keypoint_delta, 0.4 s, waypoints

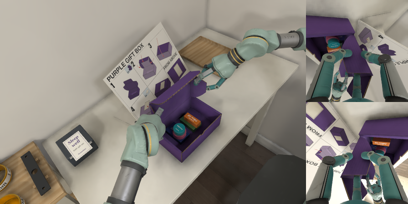R 109 622 603, -71 70 3, 0 4 -100, 30, tips 0 -21 147, 20 10 147, -23 13 147. L -78 622 431, 4 70 71, -100 -3 9, 31, tips 0 20 147, 21 -11 146, -23 -13 147. Base. Camera 798, -10 76 64, 99 13 0

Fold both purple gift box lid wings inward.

R496499492503503485513509507t500508500i491497499m499500500 L509500502513504496491512488t500490499i493503500m500500500 B500500500
